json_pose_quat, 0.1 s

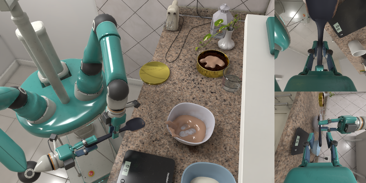R 491 44 182, -8 97 -23, -2 23 97, 38. L 482 133 168, 2 -26 -97, 100 8 0, 16. Camera 960 66 989, -58 23 -78, 47 88 -9
{"right": {"position": [0.491, 0.044, 0.182], "rotation": [0.026, 0.032, -0.784, -0.620], "gripper": 0.038}, "left": {"position": [0.482, 0.133, 0.168], "rotation": [0.096, 0.673, 0.728, -0.088], "gripper": 0.016}}

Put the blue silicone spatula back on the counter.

{"right": {"position": [0.491, 0.043, 0.182], "gripper": 0.048}, "left": {"rotation": [0.096, 0.672, 0.729, -0.088], "gripper": 0.000}}
